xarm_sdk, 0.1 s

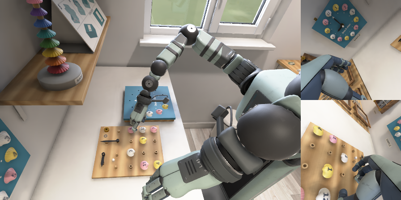R 535 -160 82, 0 -1 -100, 65 76 -1, 30, tips 13 10 91, 13 68 92, 5 37 62, -8 34 56. L 528 194 334, 0 0 -100, -100 0 0, 81, tips 13 10 103, 18 -89 104, 3 -89 105, -11 -90 102. Base. Camera 615 303 672, -19 -72 -67, -98 19 7
right.set_servo_cartesian([535.0, -160.0, 82.4, -179.4, 0.2, 139.4])
right.set_gripper_position(314)
right.move_thumb(13.4, 10.1, 90.7)
right.move_index(12.9, 68.3, 91.5)
right.move_middle(5.2, 36.5, 62.3)
right.move_ring(-8.2, 33.9, 55.6)
left.set_servo_cartesian([527.7, 193.7, 334.1, 179.8, 0.1, -90.0])
left.set_gripper_position(850)
left.move_thumb(12.6, 10.3, 103.3)
left.move_index(17.7, -89.0, 104.3)
left.move_middle(3.4, -89.5, 105.3)
left.move_ring(-10.6, -90.1, 102.1)
base.move(0.0, 0.0, 0.0)

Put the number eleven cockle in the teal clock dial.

right.set_servo_cartesian([535.5, -106.6, 82.1, -179.8, 0.0, 140.5])
right.set_gripper_position(315)
right.move_thumb(13.3, 10.1, 90.6)
right.move_index(12.8, 68.7, 91.6)
right.move_middle(5.2, 36.5, 62.4)
right.move_ring(-8.2, 33.9, 55.4)
left.set_servo_cartesian([527.1, 194.0, 334.3, 179.9, 0.0, -90.0])
base.move(0.0, -0.1, 0.0)
